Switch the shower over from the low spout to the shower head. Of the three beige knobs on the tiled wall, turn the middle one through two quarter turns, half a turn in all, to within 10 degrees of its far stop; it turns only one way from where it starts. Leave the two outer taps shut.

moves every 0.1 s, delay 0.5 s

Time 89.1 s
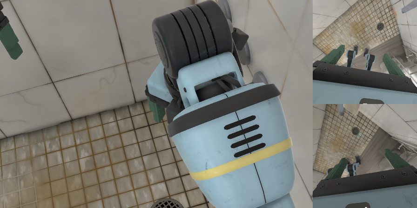C558 R500644322500600501586500448110e516622255 L417632364501600500586499449110e358611401

hold
R499502504501500497500
R499506509502501493496e501496505
R498510515503502489500e501493510
R498513520504503485494e501493516
R497514523504503483500e501494520
R497514523505503482500e499493524
R497513522505503482500e499493524
R497513522505502482495e497493528
R497513522505502482500e496492529
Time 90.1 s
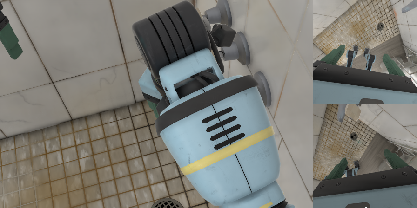C558 R500647327513599503584491446103e516621257 L417632364501600500586499449110e358611401

R497512522506502482500e495491530
R497512521506501482500e493491532
R497512521505501482495e490491535
R497511521505501482500e487490537
R497511521506501482500e485489538
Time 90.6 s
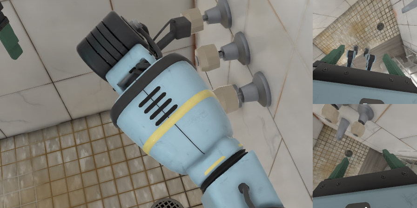C558 R499655340546589509574468441098e516618270 L417632364501600500586499449110e358611401

R497511522506501482500e482490539
R497510522506500482495e478491540
R496510522506500482500e476496538
R497511522506500482500e472500538
R497512522506500483500e468498538
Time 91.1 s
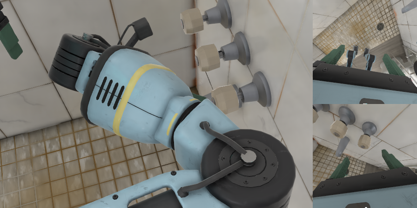C558 R497661352573567514558451435093e512612289 L417632364501600500586499449110e358611401

R496511522507499483495e464498538
R496511522507499483500e461502536
R496512523507498483500e459508532
R496510521506498485500e463512525
R497508517505498488500e471513517
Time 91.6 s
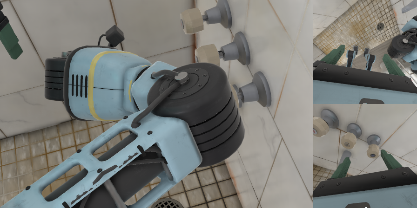C558 R496668364591536518538441428088e500609311 L417632364501600500586499449110e358611401

R498506511503499493500e483510509
Re494504503
hold
hold
R501501500
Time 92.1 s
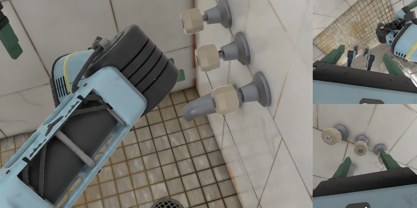C558 R494674376597504523521441422083e480612329 L417632364501600500586499449110e358611401

R507502502
R515502505500499500500
R522502507
R525502508500500501500
R526502508e515504490
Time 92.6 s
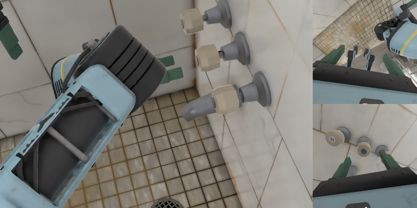C558 R493675377597500523519441421083e476615332 L417632364501600500586499449110e358611401

R526501508500499500494e518508488
R523501506500499500500e516508488
R518501505500500500488e512508490
R512500504500500500500e509506492
R508500502e506505495
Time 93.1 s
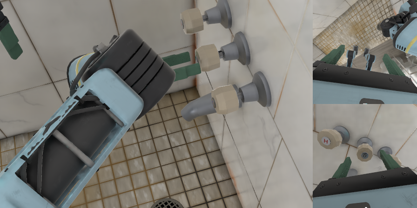C558 R504676381597501524520441421083e479615330 L417632364501600500586499449110e358611401

Re504502496
R501500500
hold
R500500501500500500460
R500500500500500500460
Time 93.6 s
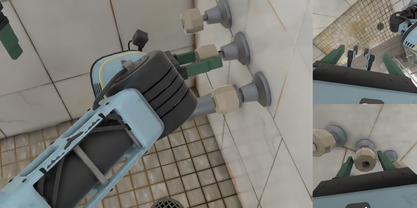C558 R514676383597501524520441421070e486619324 L417632364501600500586499449110e358611401

R499500500500500500460
R499500500500499500490
R499500500500499500490
R499500500500500501490
hold
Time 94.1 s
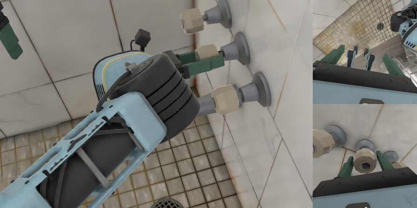C558 R515676383597501524520441421058e487620323 L417632364501600500586499449110e358611401

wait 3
R499500500489499497500e502502499
R499501500477499494500e504505496
R499501501465499490500e506509493
R499501501457499488500e505508494
R499501501453499487500e503504497
R498501501452499487500e501501499
R498502501452499487500e499500501
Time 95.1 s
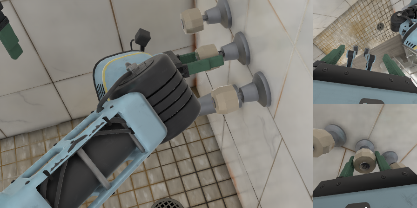C558 R515676383597501524519436425056e487620323 L417632364501600500586499449110e358611401

R498502501452500487500e498499501
R498502501452500487500e499501500
R498502501452500487500e500501500
R499502501452499487500e499500502
R499503501452499487500e500501500
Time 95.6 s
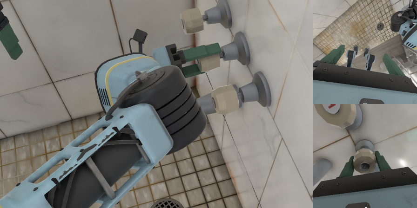C558 R515676383597501524503400492056e489623321 L417632364501600500586499449110e358611401

R499503501452500486500e499503500
R499503500452500486500e500503499
R499503500452499486500e500502499
R499503500453499487500e499500501
R499503500458499488500e499501501
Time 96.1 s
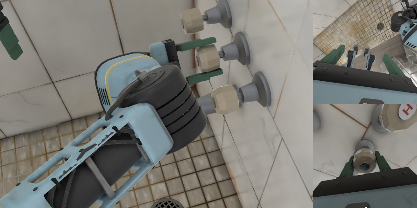C558 R515675383597501524483433572056e489622321 L417632364501600500586499449110e358611401

R499503499464500490500
R499503499474500493500
R499503499484500496500e500501500
R499503499492500498500
hold
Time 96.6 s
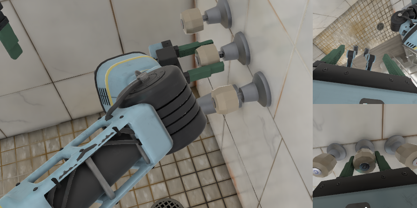C558 R515675383597501524477518595056e489623321 L417632364501600500586499449110e358611401

hold
R500500500
hold
hold
hold
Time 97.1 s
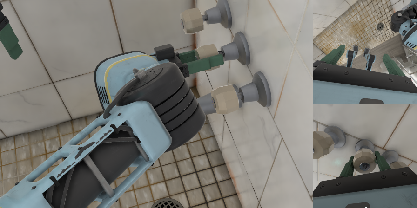C558 R515675383597501524480557579056e489622321 L417632364501600500586499449110e358611401

R500500500500500500521
hold
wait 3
R492501497
R482502494
R471502492
